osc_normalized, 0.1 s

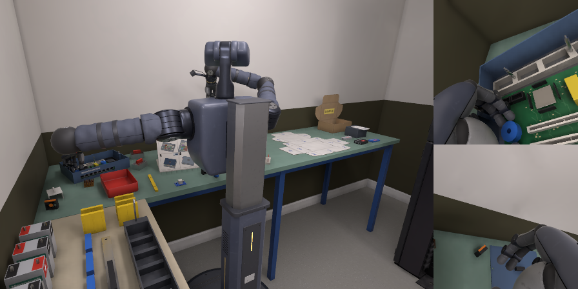R 560 -179 329, 0 1 -100, 88 -47 0, 29, tips 15 25 124, 24 69 125, 7 69 125, -10 40 66, -21 39 60. L 532 557 41, 0 0 -100, -83 -56 0, 28, tips 15 -25 124, 24 -68 126, 7 -68 125, -10 -40 66, -21 -39 59. Base. Camera -792 479 547, 84 -44 -31, -46 -89 1

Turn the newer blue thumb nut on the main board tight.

[0.000, 0.000, 0.000, 0.000, 0.000, 0.000, 0.39, 0.000, 0.000, 0.000, 0.000, 0.000, 0.000, 0.000, 0.000, 0.000, 0.000, 0.000, 0.000, 0.000, 0.000, 0.000, 0.003, -0.001, -0.001, 0.000, 0.000, -0.055, 0.62, 0.000, 0.000, 0.000, 0.000, 0.000, 0.000, 0.000, 0.000, 0.000, 0.000, 0.000, 0.000, 0.000, 0.000, 0.000, 0.000, 0.000, 0.000]
